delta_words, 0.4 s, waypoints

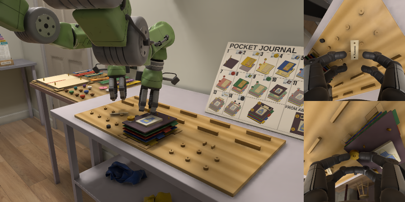R -27 317 809, -20 98 -1, 7 0 -100, 17, tips 17 -16 131, 18 17 131, -18 5 130, -18 -5 129. L -133 318 927, 4 98 -20, -3 20 98, 33, tips 19 25 131, 18 -25 131, -18 -24 131, -18 24 130. Base. Camera 1183, -1 33 94, 100 2 0

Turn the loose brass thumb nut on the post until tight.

R right 3 down 2 away 12 cw 38 close 15t501525481i500464469m500468468r500531470 L right 0t500500500i500500500m500500500r500500500 B500500500
